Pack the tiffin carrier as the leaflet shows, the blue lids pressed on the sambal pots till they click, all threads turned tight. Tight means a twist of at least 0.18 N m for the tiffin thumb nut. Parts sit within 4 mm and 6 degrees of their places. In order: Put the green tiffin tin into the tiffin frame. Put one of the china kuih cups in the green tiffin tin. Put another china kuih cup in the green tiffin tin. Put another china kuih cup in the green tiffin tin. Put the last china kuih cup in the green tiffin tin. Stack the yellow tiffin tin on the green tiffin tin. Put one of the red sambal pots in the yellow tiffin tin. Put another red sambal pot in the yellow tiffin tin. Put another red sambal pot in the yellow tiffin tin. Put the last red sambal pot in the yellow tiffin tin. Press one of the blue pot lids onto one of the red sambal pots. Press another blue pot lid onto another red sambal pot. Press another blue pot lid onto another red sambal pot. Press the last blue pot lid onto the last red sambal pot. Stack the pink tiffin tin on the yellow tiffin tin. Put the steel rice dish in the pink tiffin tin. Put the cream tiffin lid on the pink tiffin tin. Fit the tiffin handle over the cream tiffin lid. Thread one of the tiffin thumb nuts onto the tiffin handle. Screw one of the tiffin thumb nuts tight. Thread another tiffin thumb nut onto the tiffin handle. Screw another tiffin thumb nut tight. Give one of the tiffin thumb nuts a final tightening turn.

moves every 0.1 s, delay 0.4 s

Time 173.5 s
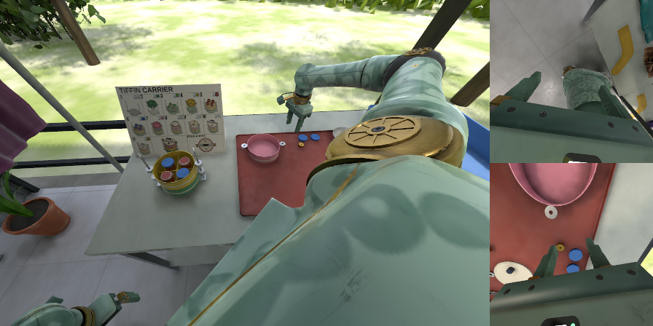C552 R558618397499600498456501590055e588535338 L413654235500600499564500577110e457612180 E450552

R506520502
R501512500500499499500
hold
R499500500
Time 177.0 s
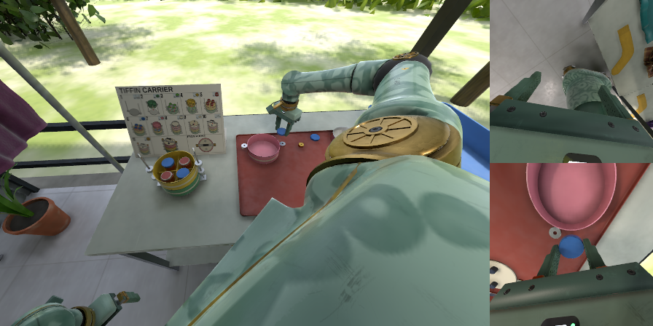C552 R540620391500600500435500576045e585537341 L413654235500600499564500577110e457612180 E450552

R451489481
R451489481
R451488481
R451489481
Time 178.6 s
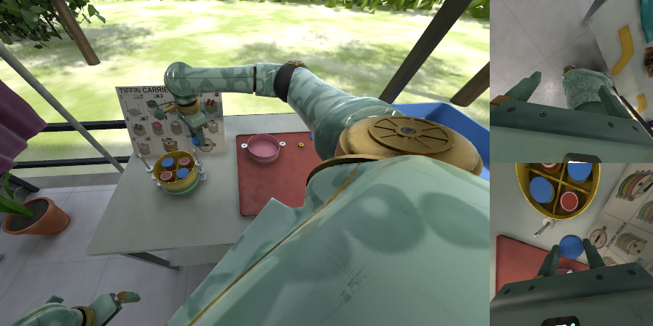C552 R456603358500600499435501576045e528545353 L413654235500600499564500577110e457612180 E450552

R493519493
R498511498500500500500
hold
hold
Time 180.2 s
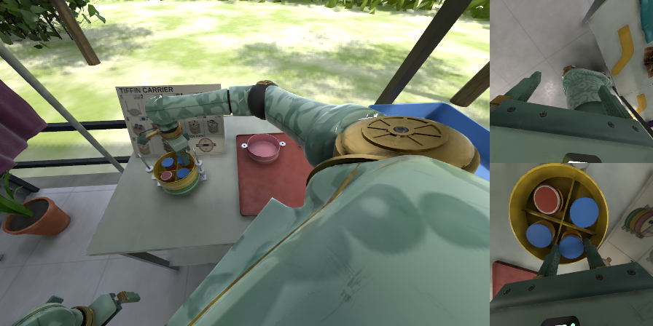C552 R442619349500600499435501576045e514554347 L413654235500600499564500577110e457612180 E450552

R500506500
R501508500
R501510500
R500512500499500499500
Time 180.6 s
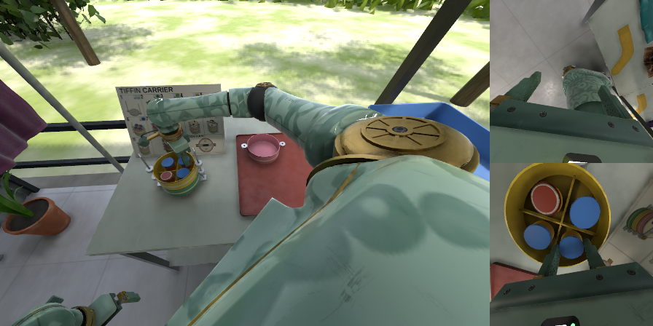C552 R442621349500600499435501576045e514555347 L413654235500600499564500577110e457612180 E450552

R500514500
R501514499
hold
hold
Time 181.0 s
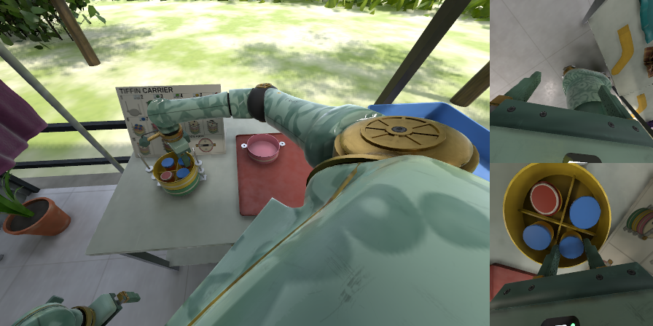C552 R442621350500600499435500576045e514556347 L413654235500600499564500577110e457612181 E450552

R501512500
hold
R501510500
R501506500
R501501500500500499510
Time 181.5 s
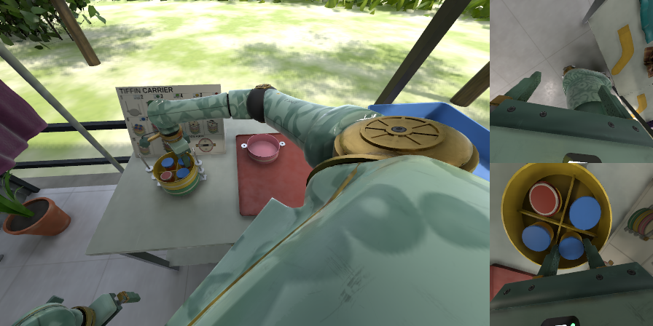C552 R442622350500600499435501576045e513556347 L413654235500600499564500577110e457612181 E450552

R501500500500500500505
R500496499
R501485499500500500500
R502474502
R510467509
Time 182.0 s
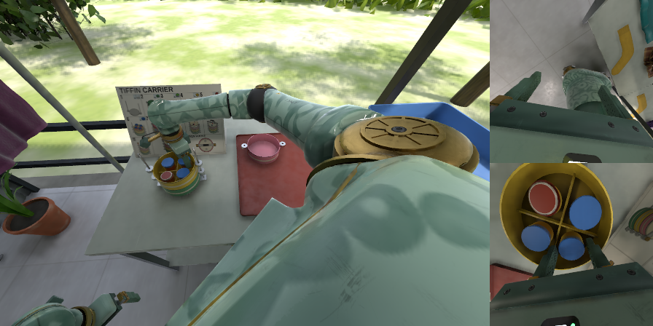C552 R443622349501600499435502576054e514556346 L413654235500600499564500577110e457612180 E450552

R520466516
R529472522
R535480524
R542488524
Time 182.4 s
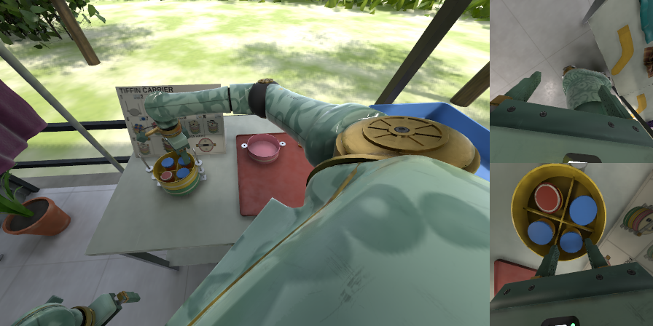C552 R443615350500600499435501576050e515553348 L413654235500600499564500577110e457612180 E450552

R549493523500500500505
R552498521
R552500520
R553502520
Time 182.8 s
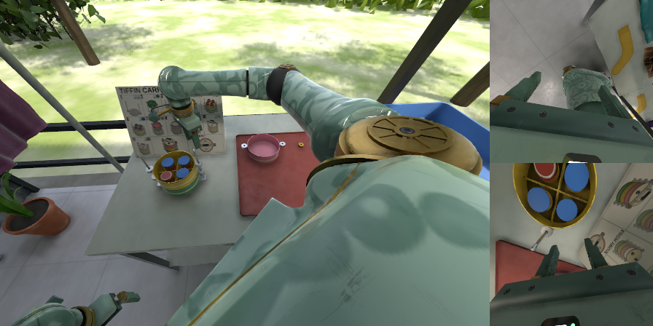C552 R456604359500600499435501576050e526547352 L413654235500600499564500577110e457612180 E450552

R552503519
R553504519
R554504519
R553505517
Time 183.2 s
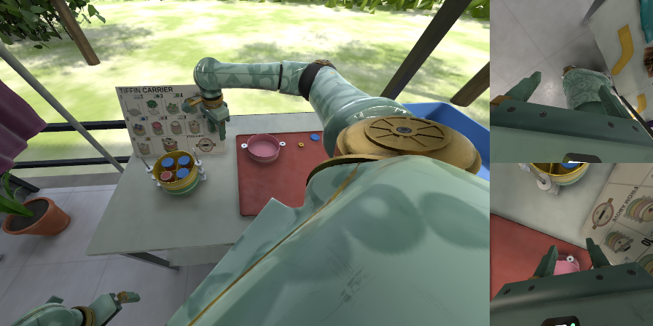C552 R478603368499600499435501576055e547545353 L413654235500600499564500577110e457612180 E450552

R553506517
R553506518
R554506518
R553506517
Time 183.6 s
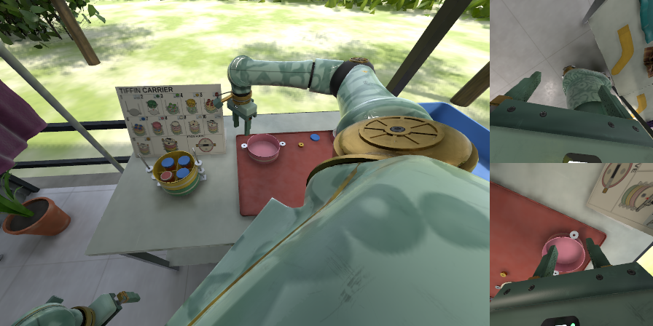C552 R501605377499600499435501576055e566543350 L413654235500600499564500577110e457612180 E450552

R552507517
R552508518
R552509518
R552510518
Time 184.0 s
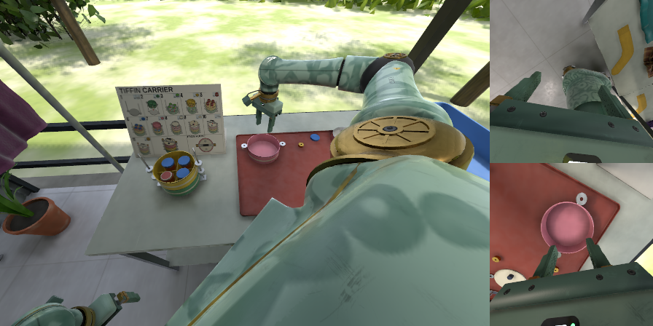C552 R524608384499600498435501576055e580538344 L413654235500600499564500577110e457612180 E450552

R552512518
R548514518
R543518517
R535524516
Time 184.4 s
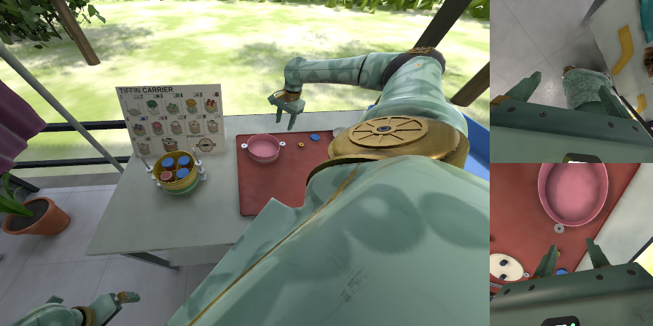C552 R546612392499600498435501576055e588534338 L413654235500600499564500577110e457612180 E450552

R527529514
R516528509
R507523505
R503513501
